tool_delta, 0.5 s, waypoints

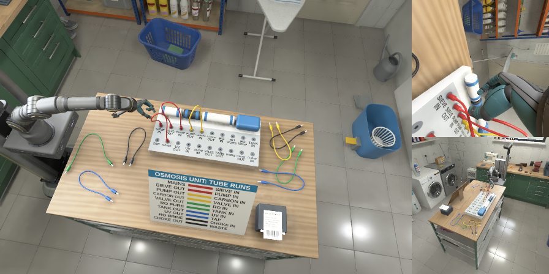R -238 1047 652, 60 75 -27, 23 16 96, 18, tips 12 18 104, 13 61 105, 5 36 62. Base. Camera 1191, 2 89 45, 100 -2 0

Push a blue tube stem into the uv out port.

R516451440520486434500t500500500i500500500m500500500 B500500500
